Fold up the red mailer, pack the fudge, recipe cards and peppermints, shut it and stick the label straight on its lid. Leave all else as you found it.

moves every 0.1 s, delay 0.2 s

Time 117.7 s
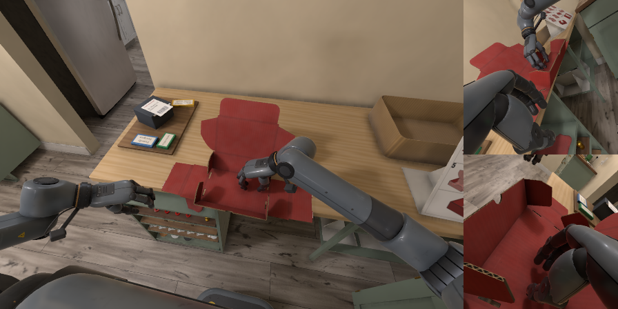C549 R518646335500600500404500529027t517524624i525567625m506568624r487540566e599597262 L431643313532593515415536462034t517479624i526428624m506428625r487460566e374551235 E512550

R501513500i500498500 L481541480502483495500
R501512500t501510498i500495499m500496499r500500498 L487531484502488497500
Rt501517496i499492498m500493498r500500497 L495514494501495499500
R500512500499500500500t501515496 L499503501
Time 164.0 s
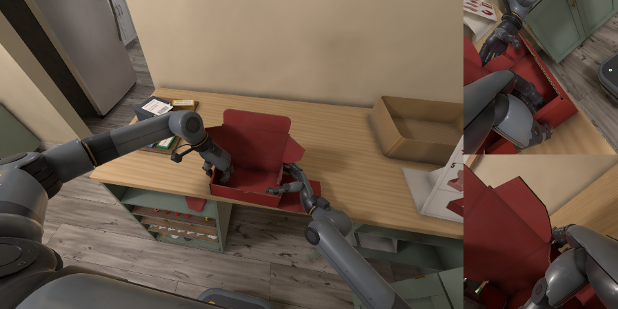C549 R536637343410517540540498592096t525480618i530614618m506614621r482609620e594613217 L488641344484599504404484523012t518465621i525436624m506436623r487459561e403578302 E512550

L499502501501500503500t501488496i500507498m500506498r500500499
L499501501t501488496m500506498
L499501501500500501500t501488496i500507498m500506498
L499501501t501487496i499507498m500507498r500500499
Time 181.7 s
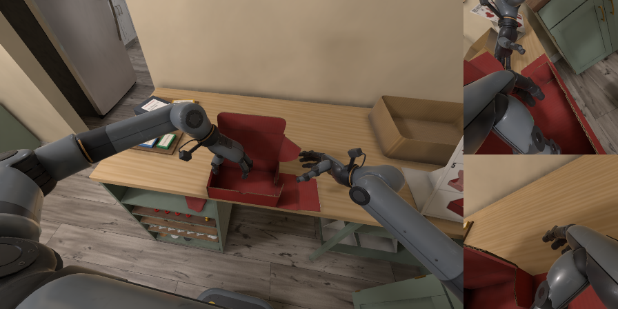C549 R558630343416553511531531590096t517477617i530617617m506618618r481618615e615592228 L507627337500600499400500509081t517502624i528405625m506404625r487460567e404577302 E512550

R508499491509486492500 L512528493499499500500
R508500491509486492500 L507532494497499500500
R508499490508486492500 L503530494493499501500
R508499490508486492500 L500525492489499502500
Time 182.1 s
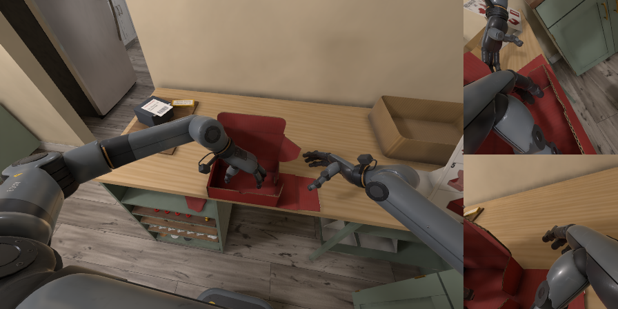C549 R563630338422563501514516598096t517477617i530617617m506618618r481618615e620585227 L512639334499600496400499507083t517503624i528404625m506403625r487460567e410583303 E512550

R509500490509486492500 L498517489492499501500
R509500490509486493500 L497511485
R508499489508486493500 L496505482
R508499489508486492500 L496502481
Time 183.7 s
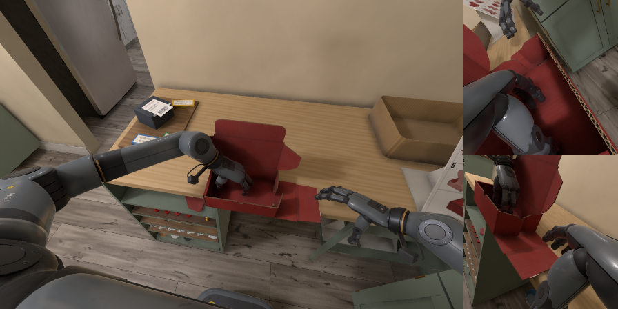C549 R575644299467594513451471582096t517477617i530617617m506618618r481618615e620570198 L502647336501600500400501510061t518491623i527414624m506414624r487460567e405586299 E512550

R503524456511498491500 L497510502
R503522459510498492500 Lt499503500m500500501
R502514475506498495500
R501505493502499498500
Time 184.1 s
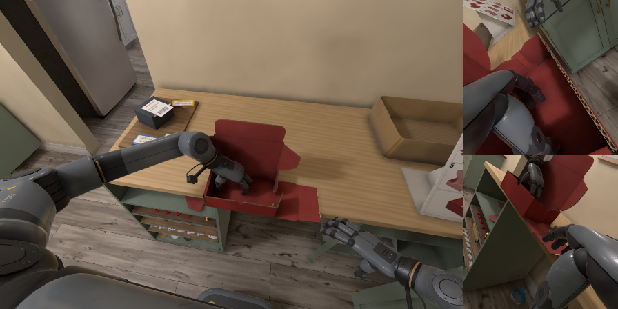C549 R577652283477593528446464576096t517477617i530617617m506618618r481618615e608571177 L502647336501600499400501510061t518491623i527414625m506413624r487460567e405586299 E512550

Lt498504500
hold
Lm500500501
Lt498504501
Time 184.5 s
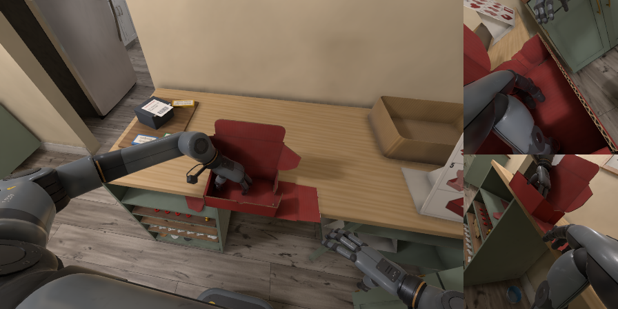C549 R577653280479593530444464575096t517477617i530617617m506618618r481618615e605572174 L502647336501600500400501510061t518491623i527414625m506414624r487460567e404586299 E512550

R499500501
Lt498505500
R500500501
hold
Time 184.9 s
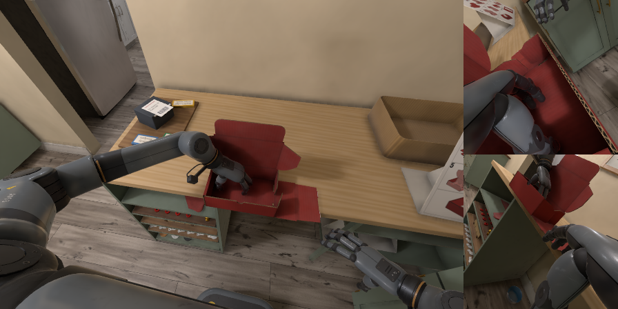C549 R577653280479593530444464575096t517477617i530617617m506618618r481618615e605572174 L502647336501600500400501510061t517492624i527414625m506414625r487460567e404585299 E512550

hold
R500500502t500499500
Rt517510505i500504498m500502500 Li500500499
Rt547538503i501510494m500512497r499505498 Lm500499501
Rt562573487i502516489m500522493r499513493 Lt499502500
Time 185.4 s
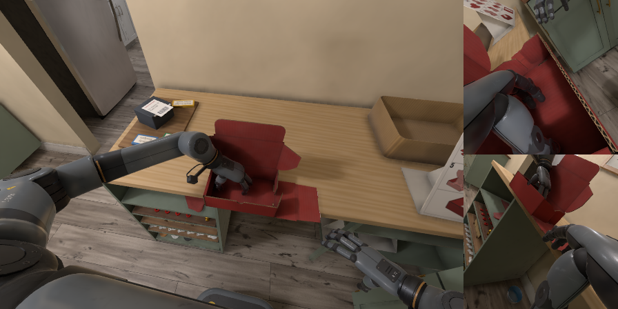C549 R577653280479593530444464575096t520477617i530618616m506618618r481618615e605571174 L502647336501600500400501510063t516494624i527414625m506414624r487460567e404586299 E512550

Rt544596464i502518485m500529486r498522486
Rt502592455m500523486r498517489 Li500500501
Ri501509492r499511491
Rt478529486i501505495r499506494
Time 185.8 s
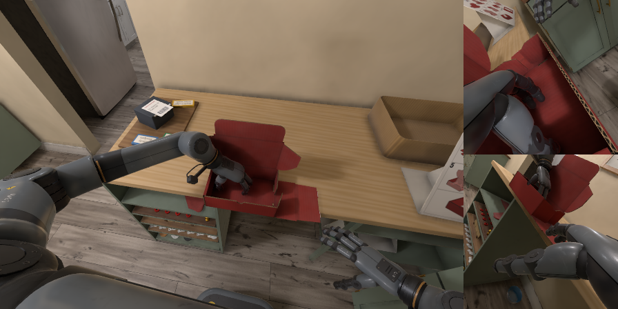C549 R577653280479593530444464575054t584572589i533637602m506648606r479638603e605571174 L502647336501600500400501510063t516494624i527414624m506414624r487460567e404586299 E512550

Rt488510496 Lt499501499
R499501505499499500500t491505498i500501498
R495501522499494500500
R492502541499489500500i500501499e526516543
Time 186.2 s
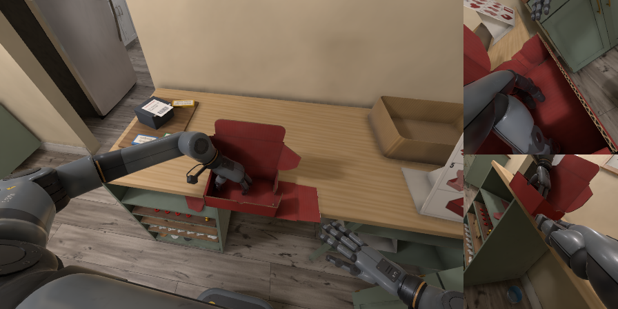C549 R577653280479593529444464575030t563601575i533642597m506652602r478644598e606572175 L502647336501600500400501510063t516494623i527414625m506414624r487460567e404586299 E512550

R491502549499487499500e524521552
R491502549499487499500 Lt500500501
R487502544499487500500
R483503539499488500500
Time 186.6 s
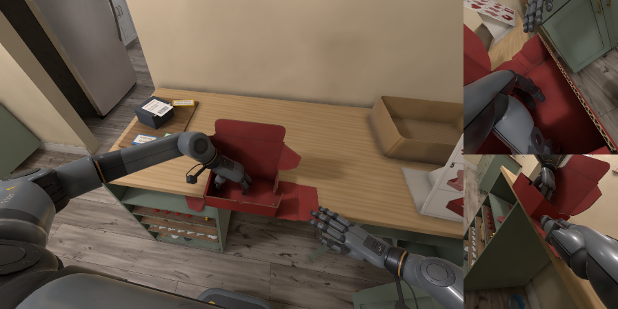C549 R573654297476594524432466565028t557603574i533643596m506653602r478644597e615581195 L502647336502600500401502510064t516494623i527414625m506414624r487460567e404586298 E512550

R480504534499489500500
R478505528500490500500 Li500501499
R477504520500494500500 Lt500499500
R477502512500497500500
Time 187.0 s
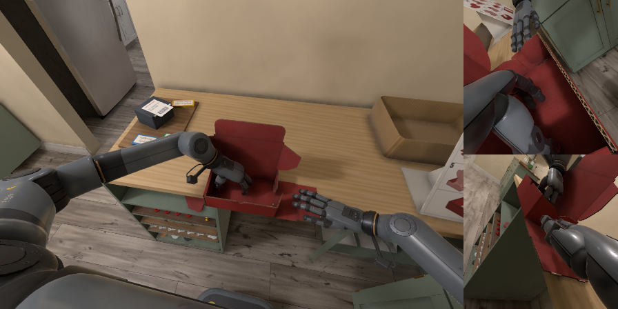C549 R566655312472594518421467552028t557603574i533643596m506653602r478644597e615591213 L502647336501600500401501510063t516494624i527413625m506414624r487460567e404586298 E512550

R477501507
R481500504 Li500499501
R505499498
R527498489500501501500
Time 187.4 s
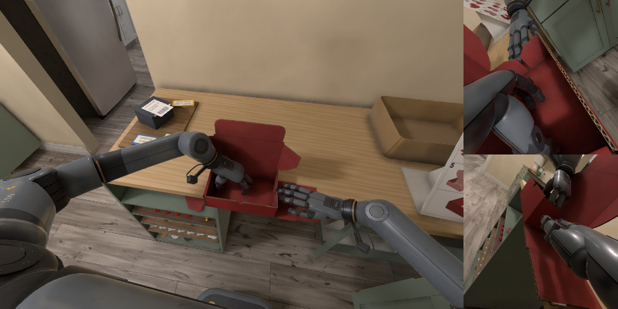C549 R555656317471594517419467548028t557603574i533643596m506653602r478644597e614595218 L502647336501600500401501510063t516493624i527414624m506413624r487460567e405586299 E512550

R527500476501506501500 Lt500499500m500500502
R515503466501512501500
R506505459501515501500e500476451
R501506456502517502500e495474450
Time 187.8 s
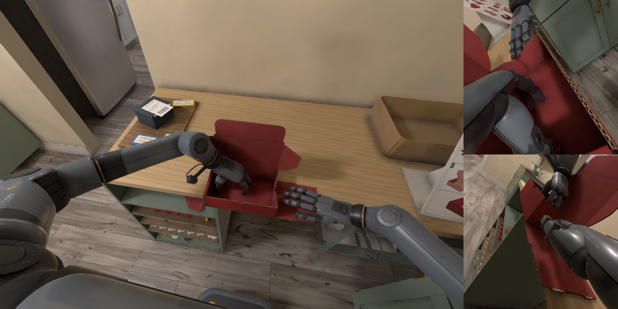C549 R563655309471594520423465553028t557603574i533643596m506653602r478644597e615588205 L502647336501600500401501510063t517493624i527414625m506414625r487460567e404586298 E512550

R499506456502518502500
R498508457502518502500
R495517464502518501500 Lt501498500
R491525474501518501500
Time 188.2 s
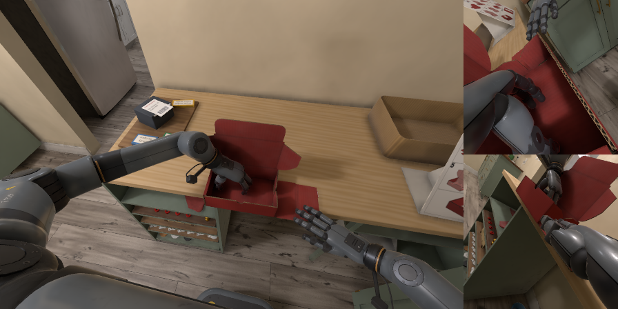C549 R564658287475592531443460572028t558603574i533643596m506653602r478644597e611577184 L502647336502600500401502510063t517493623i527414625m506414625r487460567e404586298 E512550

R487528489501515501500 Lm500500501
R485528503501513500500
R486518515500510500500
R488506523499506500500 Lt501497501
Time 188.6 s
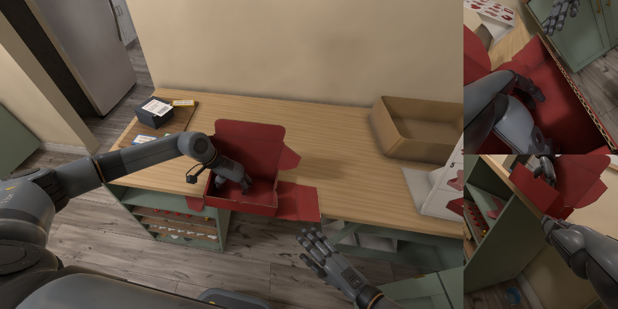C549 R559669282482591538462458582028t558603574i533643596m506653602r478644597e589589170 L502647336502600500401502510063t517493623i527414625m506413625r487460567e404586298 E512550

R489501527499505500500
R490499526500504500500
R493495516500503500500
R497490506 Li500501499
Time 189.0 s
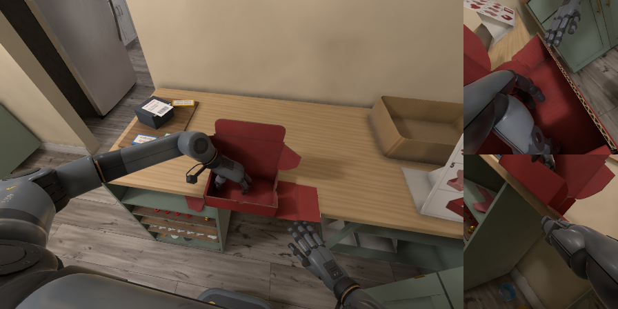C549 R554670292485591539469458585028t558603574i533643596m506653602r478644597e568602172 L502647336501600500401501510063t517493624i527414625m506413625r487460567e405585299 E512550

R499487502m500501499
R500487502500499500500e495498497
R501486505500495500500 Lt501497500
R502483508501491500500m500502498 Li500499501
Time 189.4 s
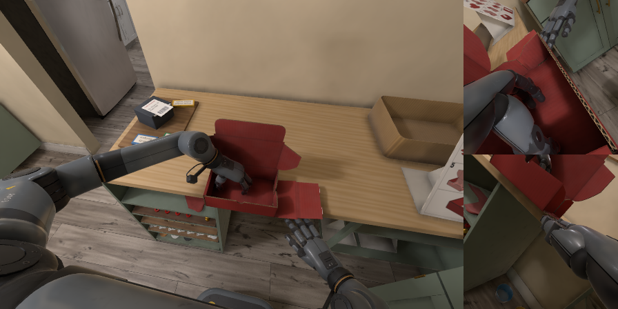C549 R554665294486591539470458586028t558603574i533643596m506652603r478644597e563603172 L502647336501600500401501510062t517493624i527415624m506413625r487460567e404585299 E512550

R504483510500487500500
R505484513500485500500m500499500 Lm500501501
R504485514500483501500m500501499 Lt500498499
R503485515499482501500m500500499
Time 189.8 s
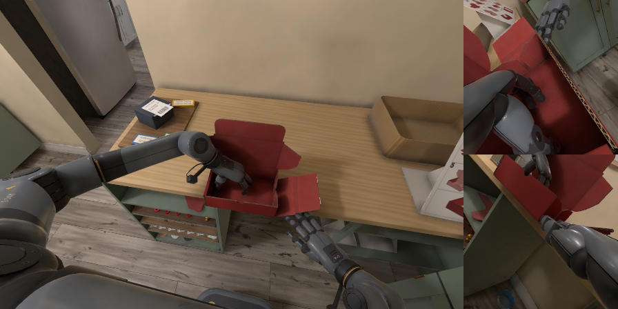C549 R555658297480591535454459579026t558603574i533638602m506654601r478644597e580601176 L502647337501600500400501510063t517493624i527414625m506413625r487460567e404585298 E512550

R506484517498484499500i501506494m500499500e540494531
R510483518498486499500i501506493m500500499e530496530
R513481520498488499500i501506493m500502498
R513481522498490498500i501505494m500503497
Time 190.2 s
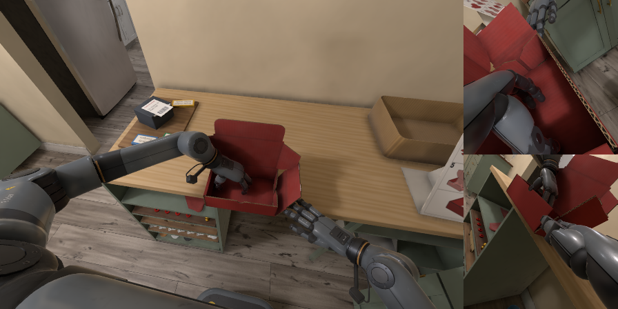C549 R557652302474592528438461568026t558603574i533640599m506651604r478644597e599598189 L502647337502600500400502510062t517493623i527414625m506414625r487460567e404586298 E512550

R510483522497491497500i501505493
R503484521497491497500m500501498 Lt499497501
R491487519498490497500 Li500500499
R480489518498488497500i501506492
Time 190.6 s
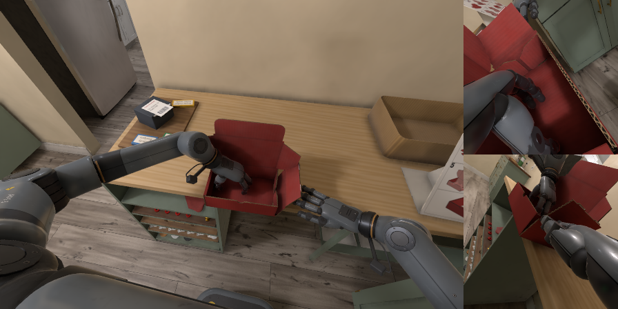C549 R562644311474594520425467557027t558603574i533641598m506653602r478644597e608597203 L502647337502600500400502509062t517493623i527414625m506414625r487460567e404586298 E512550

R477489517496486495500i501507490m500502498
R480488517495485492500i501508490 Lm500498501
R482491517496485491500m500503496 Lm500495501
R482493516496485490500i500502498 Lt501495500i500496501m500492501
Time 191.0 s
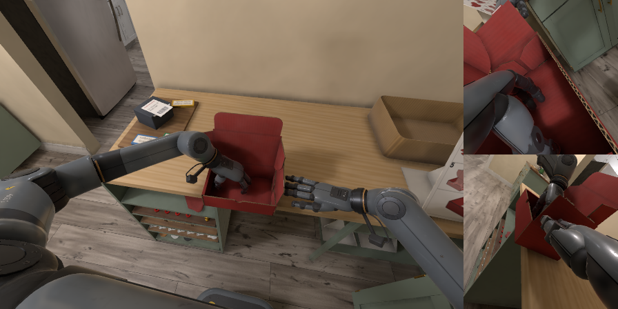C549 R555639318479597510412477541028t558603574i534645592m506649606r478644597e612597220 L502647337501600500400501509059t516494624i527417624m506420624r487460567e404585298 E512550

R482495514496486489500 Lt501495500m500490502
R481498513495488487500i499496505m500504495 Li501493501m500490502
R482500510495491483500i499496506m500506493 Lt501497500i501490501m500491501
R486499507495495481500i499496505m500507491 Li501491500m500491501
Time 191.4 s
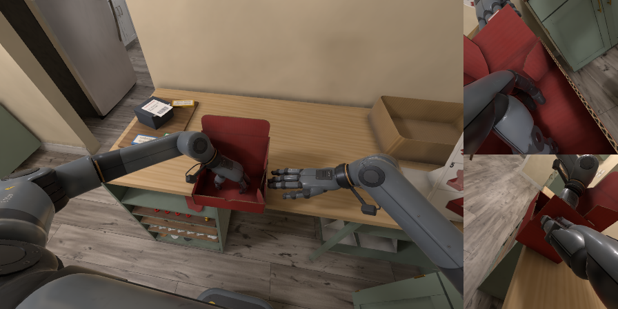C549 R550636324492600502403492524027t558603574i534647591m506647607r478644597e611596239 L501647337501600500400501509058t516492624i527418624m506416624r487460567e403585299 E512550

R488499503495497480500i500498502m500509489 Li501491500
R490501502495498479500i500499501m500511487 Lt501497500i501491500
R492502501495498479500m500511487 Li501493500
R494503500494499480500m500510489
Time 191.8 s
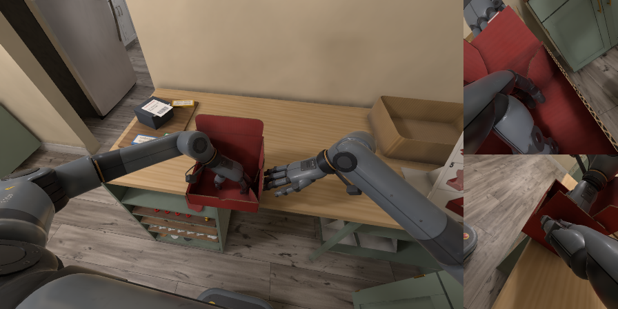C549 R549633326515599498403515520025t558603574i533642597m506648605r478644597e610592251 L501647337501600500400501509062t516492624i527413625m506413624r487460567e404586299 E512550

R498503499496500491500m500509489
R503500499498499504500m500507490 Lt502497500i500498500
R510490498501499511500m500505493 Li500502500
R516481496503500514500 Lt501498500i500505500m500496502
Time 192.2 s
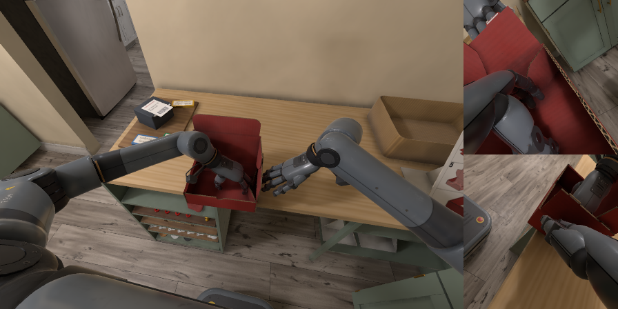C549 R551631325527596495406527519029t558603574i533642597m506655598r478644597e612590253 L502647337501600500400501509065t517492623i528408625m506412624r487460567e404585298 E512550

R518484494503501515500m500502498 Li499506500
R517491492502502515500 L499510500m500497502
R514497490503503516500m500500501 Lt501499501i500504500m500497502
R513500489503504516500m500499501 Li500503500
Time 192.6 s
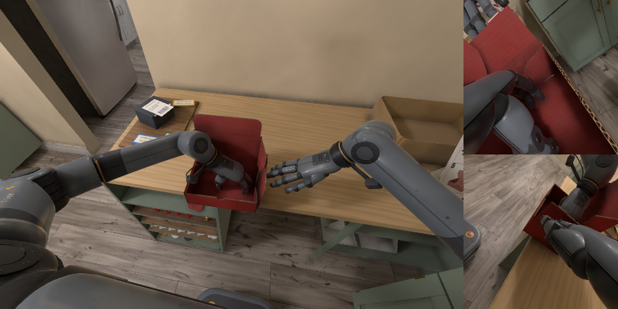C549 R556624322505600499402505520031t558603574i533642597m506659593r478644597e616589241 L502647337501600500400501510063t517492623i527412625m506412624r487460567e404585298 E512550

R513501489503504515500m500495506 Lm500497502
R512502489503503515500i500500499m500494507 Lt501499500i500499500
R512502489503503516500 Lm500497501
R511502490503504515500m500498503
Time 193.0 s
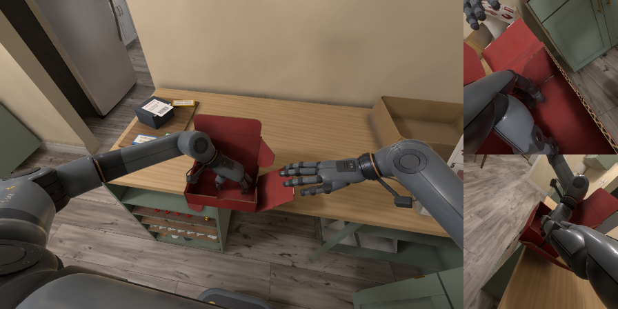C549 R561623316478597506406477525029t558603574i533642597m506655598r478644597e617591225 L502647337501600500400501510061t517492624i527415625m506413625r487460567e404585299 E512550

R506502495501502509500
R502501500
R500501502 L498510500
hold
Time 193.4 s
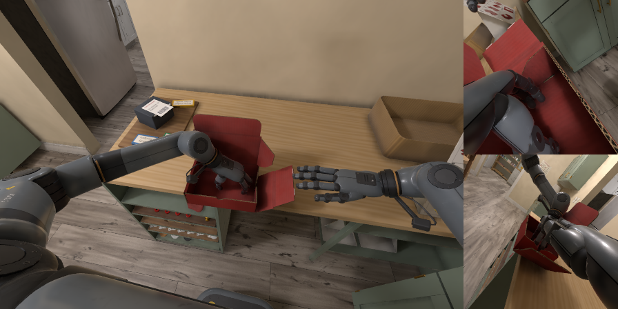C549 R564623313464593510411462527028t558603574i533642596m506653601r478644597e614594218 L502647337501600500400501510062t517493624i527414625m506413624r487460567e404585299 E512550

hold
R501501501500500500500
Rt503499501i500499502
R500501502t519481512i499493509m500494507r501492508 Lm500498502
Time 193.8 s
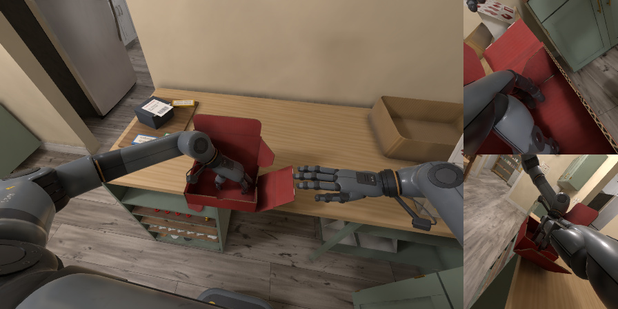C549 R564623313464593510411463527028t558603574i533642596m506653601r478644597e614594218 L502647337501600500400501510062t517493624i527414625m506413624r487460567e404585298 E512550

Rt521453530i497478520m500480516r504457522
Rt500424544i496468524m500465520r508412507 Lt500499500
Rt458408540i497475517m500463516r508407465
Rt441425522i498486508m500476508r505439452
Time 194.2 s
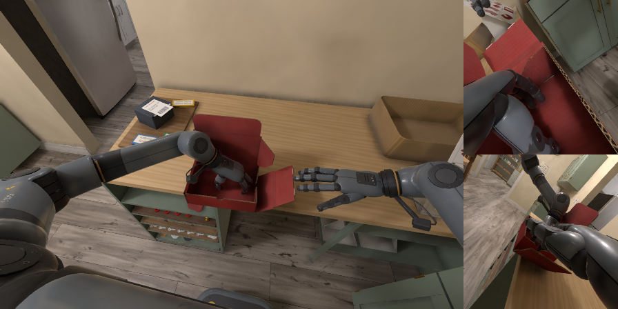C549 R564623313464593510411463527048t578564600i531624614m506634617r483601619e614594218 L502647337501600500400501510062t517493624i527414625m506413625r487460567e404585298 E512550

Rt453454505i499492504m500487503 Lm500498501
Rt480479497
Rt490492497r500500494
R497497508497505499500t495506500i499494502m500493500r500500495 L498505500
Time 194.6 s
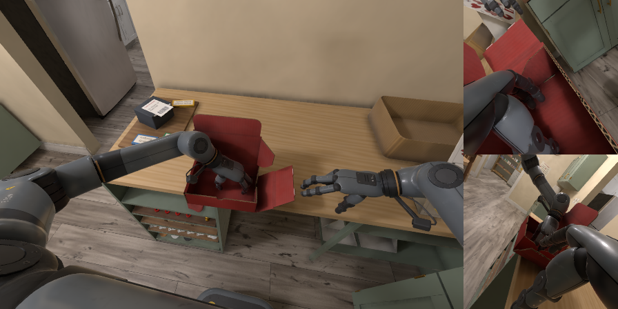C549 R564623313464593510411463527096t522489623i529607623m506608625r487540571e614594218 L502647337501600500400501510062t517493624i527414625m506413625r487460567e404585298 E512550

R491490519492513498500t496513501i499489502m500488500 L498496500499498501500
R487484526489519498500t499514502i498484501m500488500 L494490501499497501500
R486482527488521498500m500488500 L486489503500498501500t500501500m500501500
R486483526489521498500i499490499m500488500 L478493504m500502499
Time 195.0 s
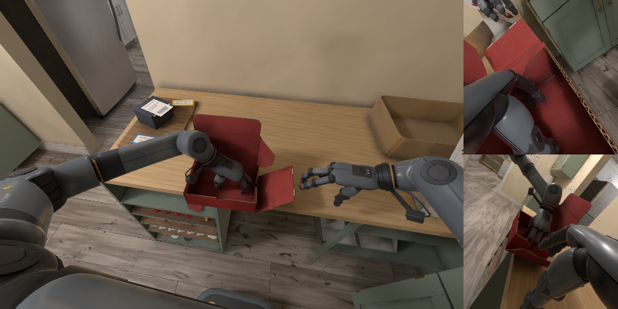C550 R561619319468594506416469545082t517498623i528596625m506597625r487540567e616592222 L501645336500600500400500507063t517492624i527414625m506411626r487460567e403584297 E512550

R487483526489521498500i499490500m500488500 L472498505
R487484525489522499500t499502498i499488500m500488500e499498524 L472502506
R487486522490522499500t499507499i499487500m500488500e497501522 L476507505
R487488518491522500500t500509499i499489500m500488500 L484512504
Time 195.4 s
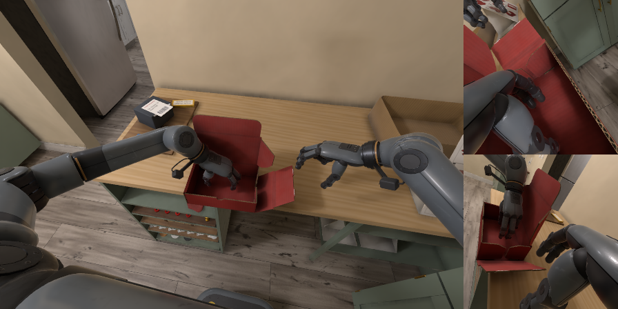C549 R555611332471596498438483577060t517504624i527580625m506582625r487540567e617589233 L488644339500600500400500507062t517493624i527414625m506413625r487460567e397580293 E512550

R488489515493523502500t500510500i500495500m500495500 L493516502
R489490512494523503500t500511500i500496500m500495500 L499514500
R489492511495523503500t500511500 L498511499
R488493511495523503500t500502500i500497500 L498511499
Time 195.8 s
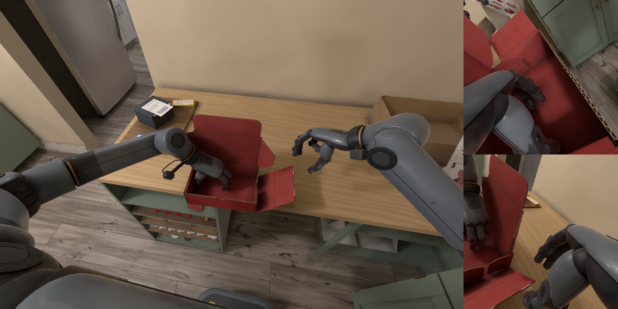C549 R550607338468595497465491593042t517514624i526572625m506573625r487540567e615591241 L486647341501600500400501507062t517493624i527415624m506415624r487460567e396581292 E512550

R488494510495523503500t501511498i499493499m500492498r500501498
R488494508495524503500t500503500i500498500m500498500r500501500 Lt500499500
R488494506496524503500t500504500m500499500 Li500498500m500498501
R487495504497523502500t500501500i500500501m500500501r500500501
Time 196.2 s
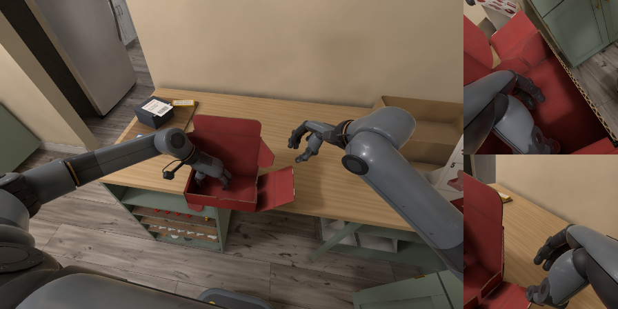C549 R545603342464593502500498600026t517524623i525567624m506567624r487541566e610595247 L486647341501600500400501507062t517493623i527415624m506415624r487460567e396581292 E512550

R487496502498523502500t500509498i500496499m500496499r500500498
R486497500498524502500t500501500i500499500m500499500r500499500 Li500498501m500497501
R486497499499524502500i500502500m500502500
R486498498499524501500
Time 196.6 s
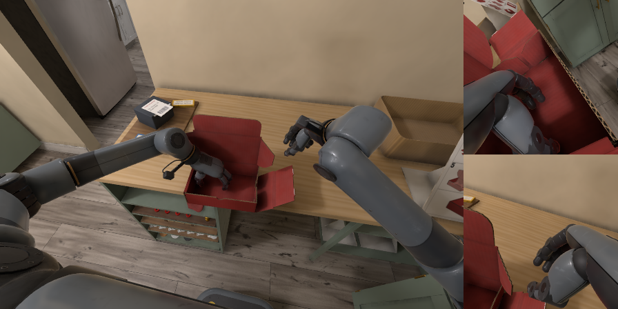C549 R538601342463592514540502592021t517528623i525566624m506566624r487540566e603599254 L486647341501600500400501507062t517493623i527415625m506415624r487460567e396581292 E512550

R486498498499524501500r500500501 Lm500497501
R490499499499518501500 Li500498500
R495500500499508500500
Li500498500
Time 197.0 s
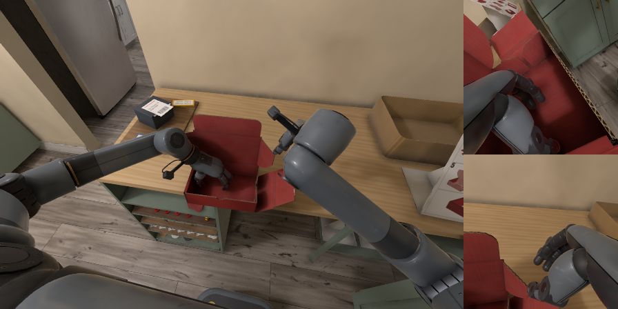C549 R534599341467591525566503575027t517525623i525568625m506569624r487540567e594602261 L486647341502600500400502506062t517492623i527414625m506414625r487460567e396581292 E512550

R501501502
Lt500499501m500497501
Li500497500
hold
